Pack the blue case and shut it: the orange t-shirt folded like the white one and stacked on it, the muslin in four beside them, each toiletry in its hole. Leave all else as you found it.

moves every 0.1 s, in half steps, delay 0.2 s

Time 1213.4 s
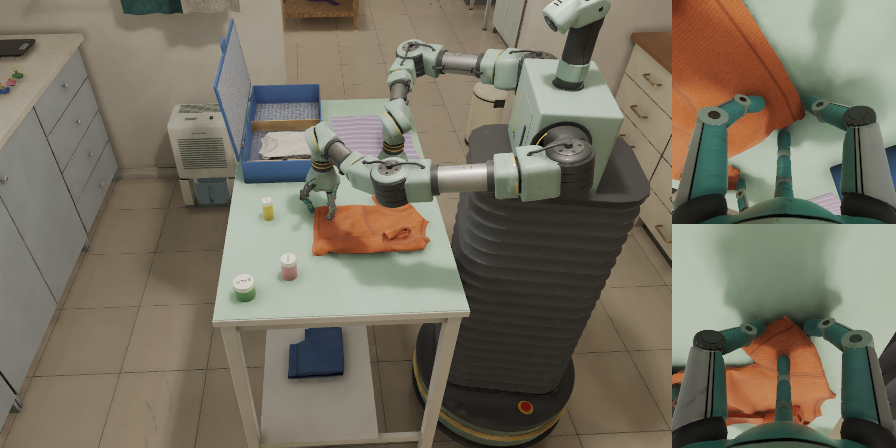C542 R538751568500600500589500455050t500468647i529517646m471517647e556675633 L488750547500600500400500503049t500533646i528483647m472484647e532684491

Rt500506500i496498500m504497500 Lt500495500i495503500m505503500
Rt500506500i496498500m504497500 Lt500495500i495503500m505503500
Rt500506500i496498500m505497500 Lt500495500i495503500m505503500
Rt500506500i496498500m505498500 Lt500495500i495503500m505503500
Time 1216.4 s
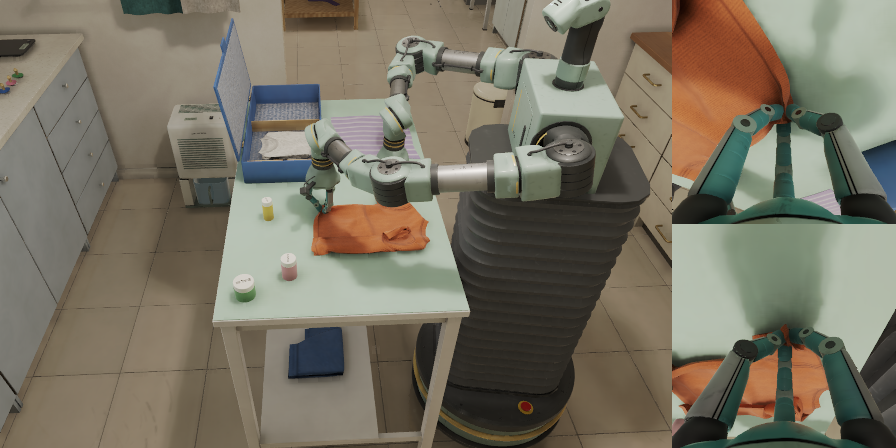C542 R538746567500600500589500455004t500495648i511508648m491507648e556672633 L489748546500600500400500503004t500510648i507496649m491494649e531683490

L502490497
hold
hold
hold
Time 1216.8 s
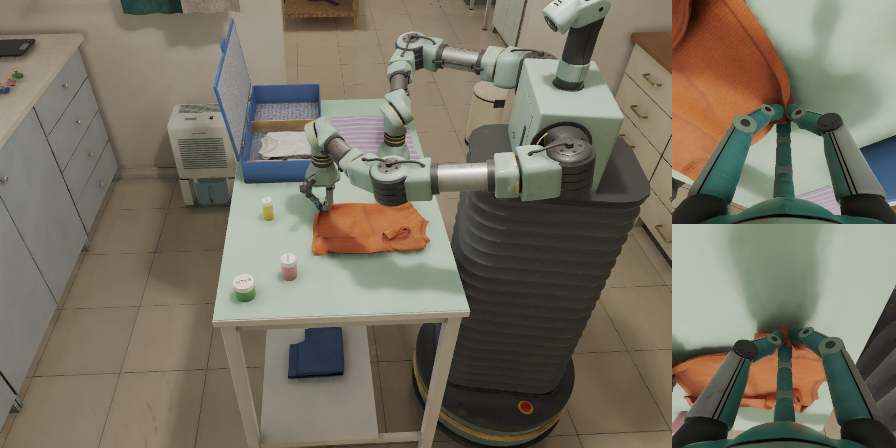C542 R538742566500600500589500455004t500495648i511508648m491507648e555669632 L489746545500600500400500503004t500510648i507496649m491494649e531682489

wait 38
R501492494 L502494497
R502488489503500499500 L503492495502500501500
R503482483 L503490492504500500500
R503480480504500500500 L503490492506500501500
R504478479 L502490489507500500500
R503476476504500500500 L502490489507500500500
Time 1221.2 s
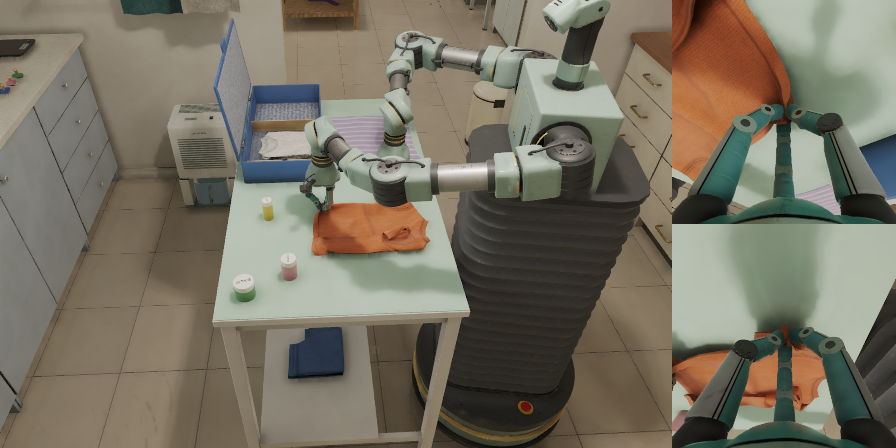C542 R538741565500600501589500455004t500495648i511508648m491507648e554667630 L489745545500600501400500503004t500510648i507496649m491494649e531681488

R504476474 L502490489507500500500
R504478472504500500500 L502490489506500501500
R506480468504500500500 L502490489506500501500
R505482465504500500500 L502490489509500501500
